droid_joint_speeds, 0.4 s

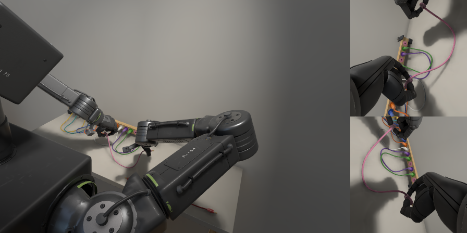R joints 112 32 -127 118 44 -49 66, 522 -76 77, 23 -21 -95, 78 62 5, 2, tips 15 28 90, 16 47 92, 5 37 54, -8 36 48, -18 35 43. L joints 116 35 -131 118 50 -46 59, 524 117 76, 18 26 -95, -79 61 2, 2, tips 14 -28 90, 16 -47 91, 6 -38 54, -8 -36 48, -18 -35 44. Torso joints 639. Base. Camera -112 -333 647, 84 23 -50, 35 -92 16

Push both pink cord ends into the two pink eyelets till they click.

[-0.04, -0.26, -0.21, -0.73, 1.15, 1.22, -1.75, 1.00, 0.000, 0.000, 0.000, 0.000, 0.000, 0.000, 0.000, 0.000, -0.003, 0.000, 0.000, 0.000, 0.000, 0.000, 0.000, -0.28, 0.07, 0.27, -0.60, 1.51, 0.53, -2.38, 1.00, 0.001, -0.006, -0.002, 0.001, 0.005, -0.003, 0.000, 0.000, -0.002, 0.000, 0.000, 0.000, 0.000, 0.000, 0.000, 0.000, 0.000, 0.000, 0.000]
